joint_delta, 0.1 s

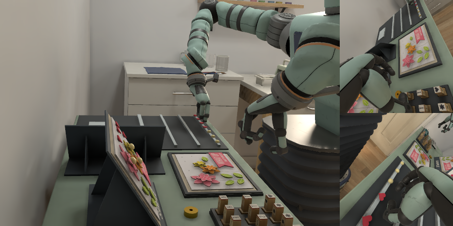R joints 99 76 -112 128 115 -26 -35, 368 -150 834, 0 0 -100, 0 100 0, 12, tips 14 22 90, 15 57 91, 6 37 63. L joints 62 114 -67 119 150 -50 -47, 398 360 935, 0 0 -100, -47 88 0, 25, tips 13 -13 91, 13 -65 92, 6 -36 63. Torso joints 196. Base. Camera 658 920 1152, -17 -95 -26, -99 16 5

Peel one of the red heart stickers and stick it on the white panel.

R488491487502461523513501t500500500i500500500m500500500 L500500500500500500500501t500500500i500500500m500500500 B500500500
